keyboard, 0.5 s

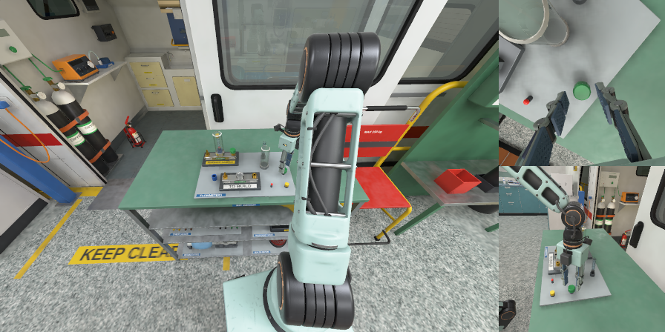R 170 561 558, 0 100 0, 61 0 79, 48. Camera 629, 0 71 70, 100 0 0

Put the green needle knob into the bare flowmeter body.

> f25
